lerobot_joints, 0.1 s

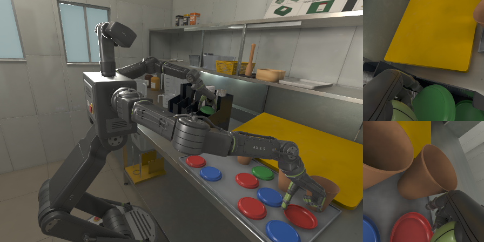R joints 90 84 -103 63 74 -46 20, 429 -735 43, -10 -13 -99, 82 -57 -1, 71, tips 15 -12 123, 15 104 124, 6 44 74, -10 40 66, -22 39 60. L joints 109 9 -107 75 86 -51 28, 589 -57 167, 13 13 -98, -75 66 -1, 59, tips 15 5 125, 15 -95 126, 6 -44 67, -10 -42 59, -22 -40 54. Torso joints 390. Base. Camera -198 -904 512, 54 76 -36, 83 -55 6
{"right_j1.pos": 90.3, "right_j2.pos": 83.9, "right_j3.pos": -102.6, "right_j4.pos": 62.6, "right_j5.pos": 74.1, "right_j6.pos": -46.2, "right_j7.pos": 20.2, "right_grip.pos": 74, "right_thumb_x.pos": 14.8, "right_thumb_y.pos": -12.0, "right_thumb_z.pos": 122.7, "right_index_x.pos": 15.3, "right_index_y.pos": 103.6, "right_index_z.pos": 124.4, "right_middle_x.pos": 6.2, "right_middle_y.pos": 43.8, "right_middle_z.pos": 74.1, "right_ring_x.pos": -10.1, "right_ring_y.pos": 39.9, "right_ring_z.pos": 66.1, "right_little_x.pos": -21.6, "right_little_y.pos": 39.2, "right_little_z.pos": 59.6, "left_j1.pos": 109.2, "left_j2.pos": 9.0, "left_j3.pos": -107.5, "left_j4.pos": 75.5, "left_j5.pos": 85.6, "left_j6.pos": -50.8, "left_j7.pos": 28.2, "left_grip.pos": 61, "left_thumb_x.pos": 14.9, "left_thumb_y.pos": 4.6, "left_thumb_z.pos": 124.7, "left_index_x.pos": 15.2, "left_index_y.pos": -95.2, "left_index_z.pos": 125.9, "left_middle_x.pos": 6.0, "left_middle_y.pos": -43.7, "left_middle_z.pos": 66.6, "left_ring_x.pos": -9.9, "left_ring_y.pos": -42.0, "left_ring_z.pos": 59.1, "left_little_x.pos": -21.6, "left_little_y.pos": -40.5, "left_little_z.pos": 53.9, "t1.pos": 390.2, "forward.pos": 0.0, "left.pos": 0.0, "turn_left.pos": 0.0}

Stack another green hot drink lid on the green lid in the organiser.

{"right_j1.pos": 90.3, "right_j2.pos": 84.0, "right_j3.pos": -102.5, "right_j4.pos": 62.6, "right_j5.pos": 74.1, "right_j6.pos": -46.2, "right_j7.pos": 20.2, "right_grip.pos": 73, "right_thumb_x.pos": 14.9, "right_thumb_y.pos": -13.0, "right_thumb_z.pos": 122.7, "right_index_x.pos": 15.3, "right_index_y.pos": 105.3, "right_index_z.pos": 123.8, "right_middle_x.pos": 6.2, "right_middle_y.pos": 43.9, "right_middle_z.pos": 73.7, "right_ring_x.pos": -10.1, "right_ring_y.pos": 39.8, "right_ring_z.pos": 66.1, "right_little_x.pos": -21.0, "right_little_y.pos": 39.3, "right_little_z.pos": 59.1, "left_j1.pos": 106.9, "left_j2.pos": 8.7, "left_j3.pos": -110.1, "left_j4.pos": 76.5, "left_j5.pos": 82.3, "left_j6.pos": -47.6, "left_j7.pos": 31.2, "left_grip.pos": 46, "left_thumb_x.pos": 15.0, "left_thumb_y.pos": 0.0, "left_thumb_z.pos": 125.6, "left_index_x.pos": 15.3, "left_index_y.pos": -90.8, "left_index_z.pos": 126.6, "left_middle_x.pos": 6.0, "left_middle_y.pos": -43.6, "left_middle_z.pos": 67.0, "left_ring_x.pos": -9.9, "left_ring_y.pos": -42.1, "left_ring_z.pos": 58.9, "left_little_x.pos": -21.4, "left_little_y.pos": -40.5, "left_little_z.pos": 53.8, "t1.pos": 390.1, "forward.pos": 0.1, "left.pos": 0.0, "turn_left.pos": 0.0}
